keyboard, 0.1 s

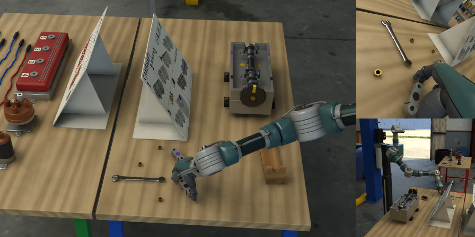R 23 1288 1205, 0 100 1, -51 -1 86, 82, tips 15 -2 125, 24 95 126, 6 96 125, -10 40 66, -21 39 60. Base. Camera 1308, 0 64 77, 100 0 0

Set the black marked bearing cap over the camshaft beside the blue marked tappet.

> x5 thumb 0 4 0 index 0 -4 0 middle 0 -4 0
